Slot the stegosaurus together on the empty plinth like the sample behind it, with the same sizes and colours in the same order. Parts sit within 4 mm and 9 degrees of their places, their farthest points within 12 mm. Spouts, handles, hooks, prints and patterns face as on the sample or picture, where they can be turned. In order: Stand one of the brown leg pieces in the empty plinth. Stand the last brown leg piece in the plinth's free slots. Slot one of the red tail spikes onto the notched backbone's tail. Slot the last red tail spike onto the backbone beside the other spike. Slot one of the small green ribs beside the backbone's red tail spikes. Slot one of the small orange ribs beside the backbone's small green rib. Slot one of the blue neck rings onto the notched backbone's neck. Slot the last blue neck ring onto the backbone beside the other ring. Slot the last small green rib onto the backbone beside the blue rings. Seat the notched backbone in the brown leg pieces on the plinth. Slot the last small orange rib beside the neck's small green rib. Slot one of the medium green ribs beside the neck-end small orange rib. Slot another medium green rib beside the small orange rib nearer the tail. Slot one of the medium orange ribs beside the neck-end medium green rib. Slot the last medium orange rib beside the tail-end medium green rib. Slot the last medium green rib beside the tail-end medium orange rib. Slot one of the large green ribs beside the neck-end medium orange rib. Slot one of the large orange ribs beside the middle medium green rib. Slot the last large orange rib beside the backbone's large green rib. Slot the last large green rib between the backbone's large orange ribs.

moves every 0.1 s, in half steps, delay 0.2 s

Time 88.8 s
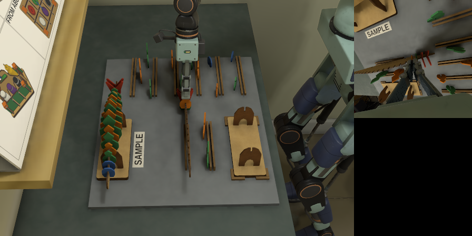C546 R504749518499597476497524597003e565617541

R500510490
R500510492
hold
hold
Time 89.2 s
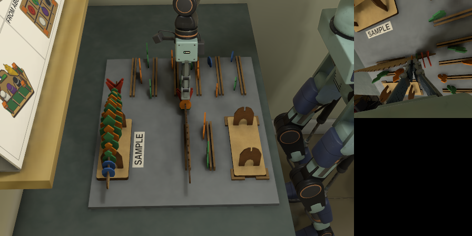C546 R504749517499597476497524597003e564617541

hold
R502508498502500500500
R502504500506500501500
R503504504
R501504506498500500500
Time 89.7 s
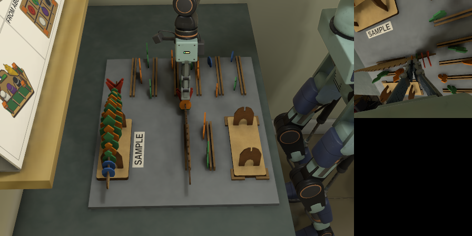C546 R504749517499597477497523597003e565617540

hold
R500506498
R500506492500500500500
R502508489
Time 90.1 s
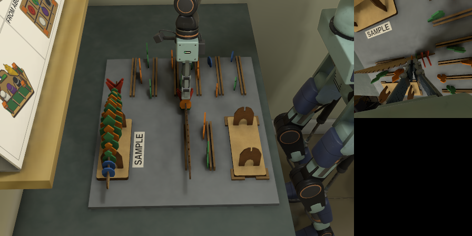C546 R504749518499597476497524597003e565617541

R500510490
hold
hold
hold
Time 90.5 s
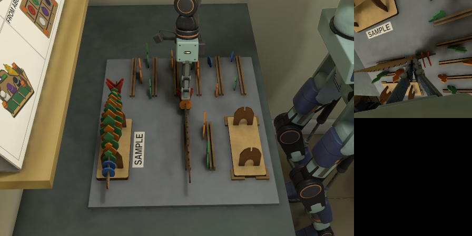C546 R504749517498597476497524597003e565617540

R502508498502500498500
R502506500507498496500
R501504504505498497500
R501504506498500498500
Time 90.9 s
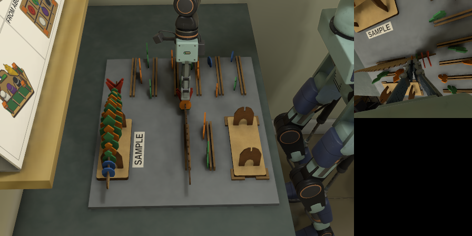C546 R504749517499598478497522598003e565617539

R501506506
R500508502498500498500
R499510496
R501510494
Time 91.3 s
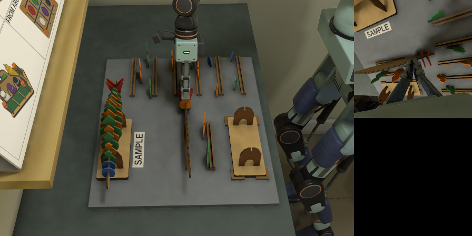C546 R504749518500597477497523597003e564618541

R502510491
R504510489
R504510489
R502512491
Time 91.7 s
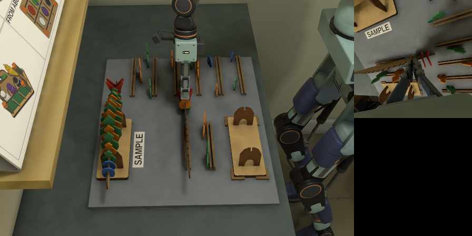C546 R504749518500597477497523597003e564618540

hold
hold
hold
R504510497
R504506499504500499500
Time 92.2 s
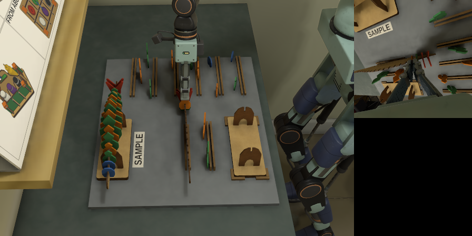C546 R504749517500597477497523597003e564618540

R504504501
R503504504498500500500
R501506506496500499500
R501510504
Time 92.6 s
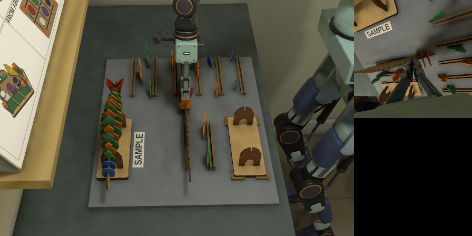C546 R504749517499598478497522597003e565617540

R499510496
R501510494
R502512491
R502510487
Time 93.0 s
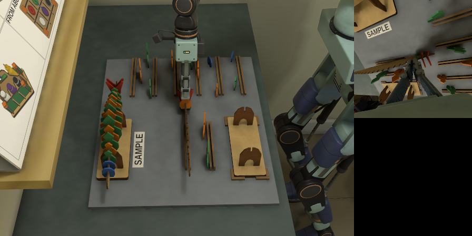C546 R504749518499597476497524597003e564618541

R504510487
hold
hold
hold
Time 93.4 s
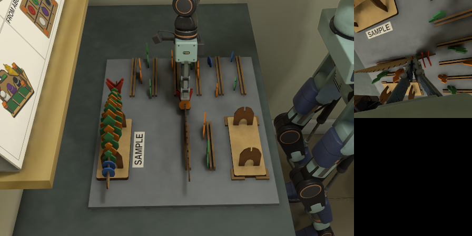C546 R504749517499597476497524597003e564617541

R502508498
R500502498502500500500
R499500496508500500500
R500500492514500499500
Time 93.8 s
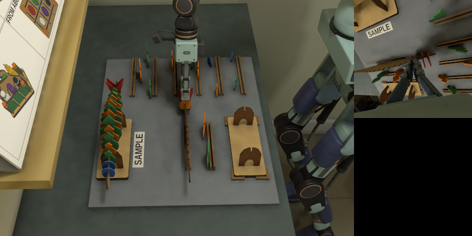C546 R504749517499597476497524597003e565617540

R500498488518500500500
R500498488518500500500
R500498490518500500500
R500500490518500500500
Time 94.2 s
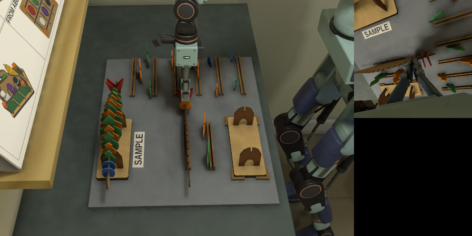C546 R504748515499599488497512599003e567617531

R500500488520500500500
R500502488520500500500
R500502488518500500500
R502502487518500500500
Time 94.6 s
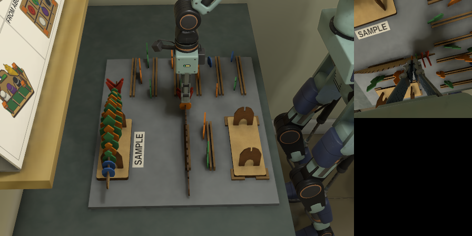C546 R504748513499600503497497600003e569620521

R502502487518500500500
R502502487518500500500
R500502490518500500500
R500502490516500499500
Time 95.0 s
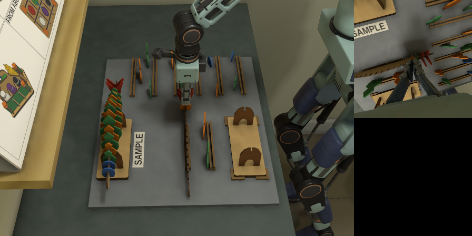C546 R504748511499598517497483598003e572623511

R499500494510500500500
R499500496
hold
hold
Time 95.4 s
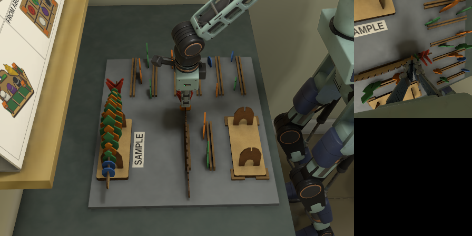C546 R504748509499597525497475597003e573626506

hold
hold
R500502500
R500504500
R499506496
R501506494
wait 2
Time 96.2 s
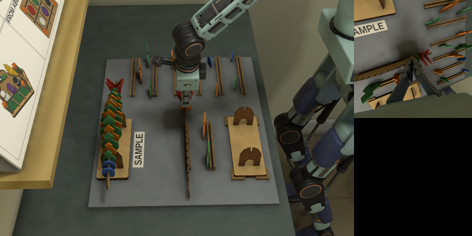C546 R504748509499597525497475597003e572627506

hold
R500504500498500498500
R498504502494500499500
R499504504488500500500
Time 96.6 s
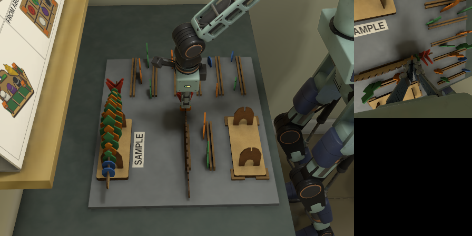C546 R504749508499597525497475597003e572627506

R501504504485500499500
R501504504485500499500
R501504504485500499500
R501504506484502499500
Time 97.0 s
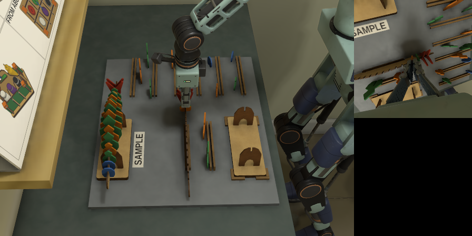C546 R504748509499599516497484599003e571624512

R499502504484502501500
R499502504486500501500
R499500504485500499500
R499502504487500498500
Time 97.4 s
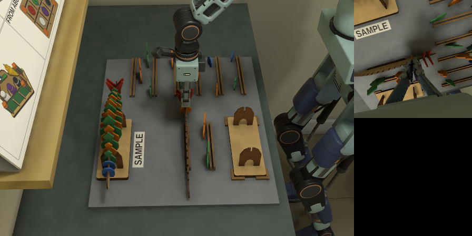C546 R504749510499600504498496600003e569621519

R498504502
R500508500
R500512500
R500510500
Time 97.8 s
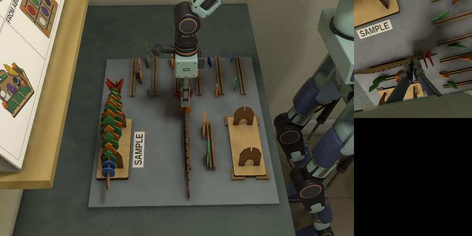C546 R504750511500600499498501600003e568620522

R500502500
R500500500
hold
hold
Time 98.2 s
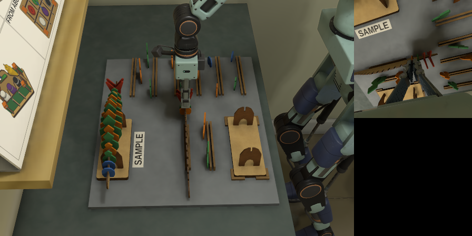C546 R504751511500600499498501600003e567621522

R500500500500500500510
R500500500500500500503
R500494500
R500482500
R502470508500502500500
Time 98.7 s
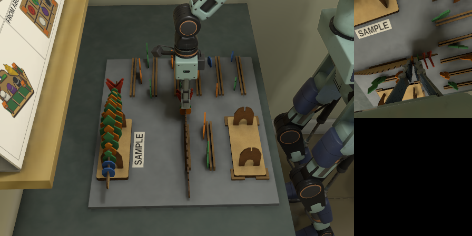C546 R504750511500600499498501600008e568620522

R507468523500508500500
R513470542500518500500
R518480560500528500500e519478514
R520490567500536500500
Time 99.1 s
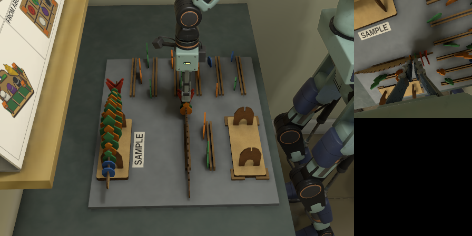C546 R505744515499600499505501600008e571616525

R520496569500538498500
R519498572500538498500
R521500571502538500500
R521502571502538500500
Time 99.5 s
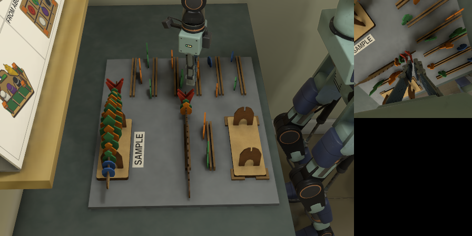C546 R510742531499600498532502595008e574612529

R520504567500536498500
R519504572500538498500
R521504571502538498500
R520504569502538500500
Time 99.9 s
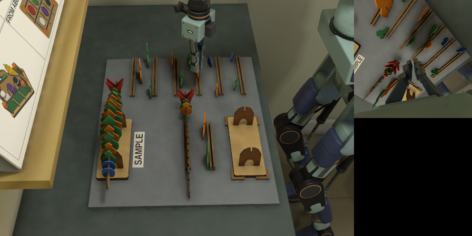C546 R514743546500600499558501582008e574610534

R522506571502538500500
R521506573502538500500
R521508571500538500500
R520512569500536498500
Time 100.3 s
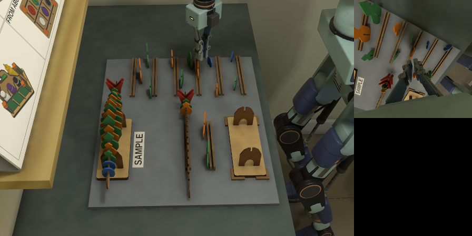C546 R519744562500600500579500561008e574609539

R520516569502536498500
R516520560502532500500
R513522542500520500500
R507520525500508500500
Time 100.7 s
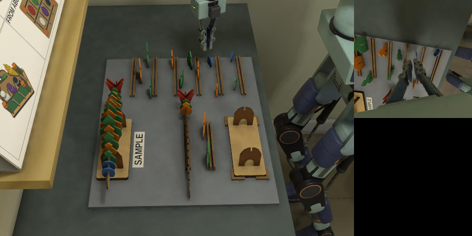C546 R523747576501600500592499538008e571611544

R502512510502502500500
hold
hold
hold
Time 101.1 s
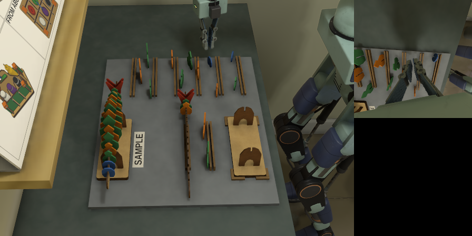C546 R524750579501600500594499535008e569613546

R502510498500500500512
R501522496
R501538496
R502548498
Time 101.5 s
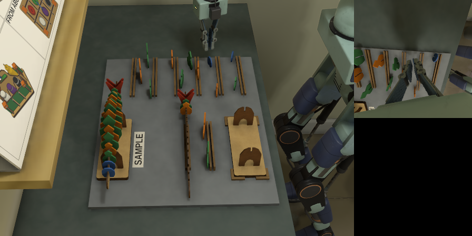C546 R524752579501600500594499535015e567614546

R502542500
R502528498
R502514500
hold
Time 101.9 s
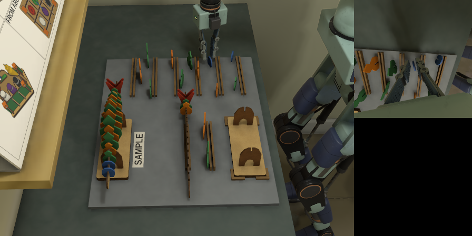C546 R524761578501600500594499535020e563619547

hold
hold
R498500500500498500480
hold
R500500500
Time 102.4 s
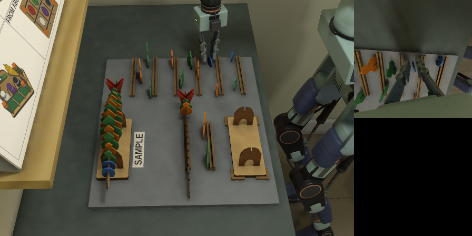C546 R524761578501600500594499535020e562619548

hold
hold
hold
R500492500
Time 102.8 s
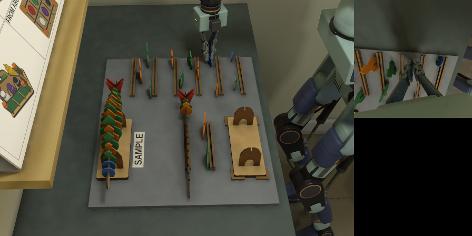C546 R524761578501600500593499536003e562619548

R500478500
R498456492500498500500
R498434478500494500500e539464470
R494426458500486498500
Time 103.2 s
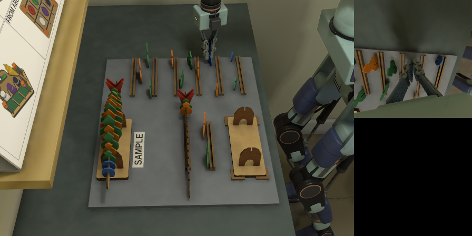C546 R524758578501600500593499536003e565616546

R489432433500478498500
R483450414500474498500
R483468404500474498500
R481478396500474498500
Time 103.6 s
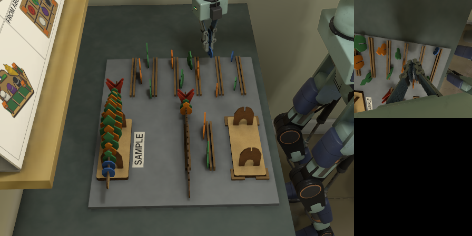C546 R522743567501600500588499547003e575608538

R481486396498472498500
R481492398498472498500
R481494396498474498500
R481496396498474498500
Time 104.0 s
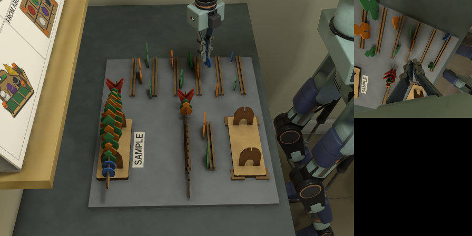C546 R518739545502600500577498564003e579608530

R481496396498474500500
R481496398498474500500
R481494394498472498500
R481494396498472498500e498524458
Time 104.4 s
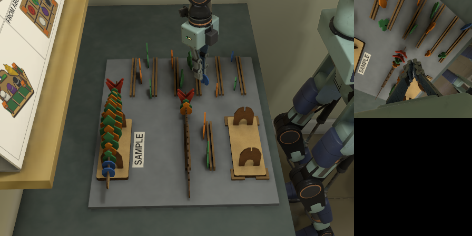C546 R514738522503600500562498578003e579611522

R481496396498474500500e498526458
R481494398500474500500
R481494396500474500500
R483496395498474498500
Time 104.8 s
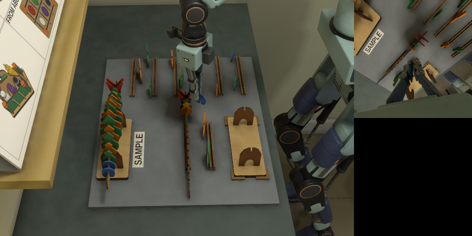C546 R510736499504600500545498589003e577617513

R481496396498472498500
R481498398498474500500
R481504396498474500500
R483514397498474500500
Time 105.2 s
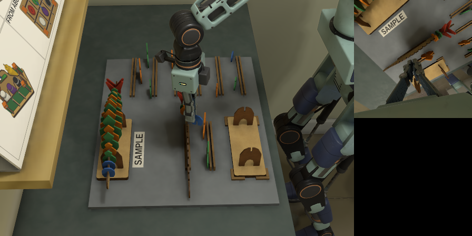C546 R506735477505600501526498597003e574627505

R482528402498472498500
R485546413496474499500
R487564435496480501500
R492562461498488500500
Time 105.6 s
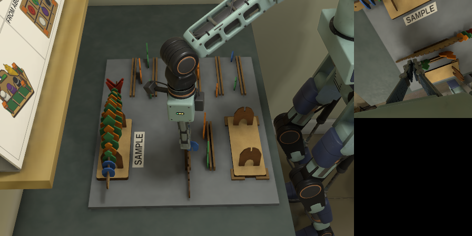C546 R502739455506600502506498600003e568644497

R494548483498494502500
R497530496
hold
hold
